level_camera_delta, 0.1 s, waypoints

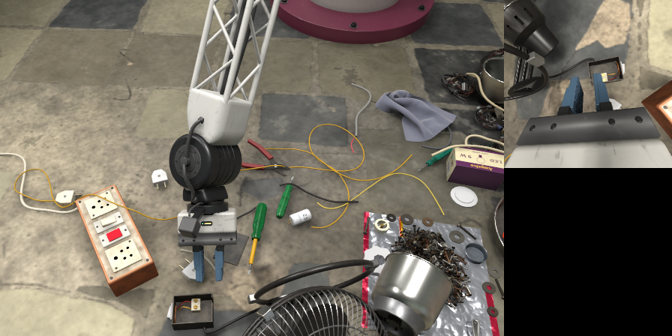R -76 657 332, 2 68 -73, -100 0 -3, 21. Camera 746, 0 76 65, 100 1 0

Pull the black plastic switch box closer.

R500504496500500500495
